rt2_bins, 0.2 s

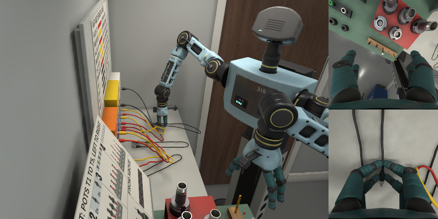R 187 -493 833, -3 3 -100, 51 86 1, 0, tips 19 -8 130, 19 7 129, -19 9 130, -19 -15 130. L 472 269 1175, 0 0 -100, 0 -100 0, 112, tips 19 66 131, 19 -66 131, -19 -66 131, -19 66 131. Base. Camera 952 484 1646, -54 -68 -49, -80 60 5

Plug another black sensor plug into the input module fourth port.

0 127 132 153 128 127 114 255 128 128 128 128 129 129 128 130 129 128 127 129 128 128 128 128 128 128 0 128 128 128 128 128 128 128 128 128 128 128 128 128 128 128
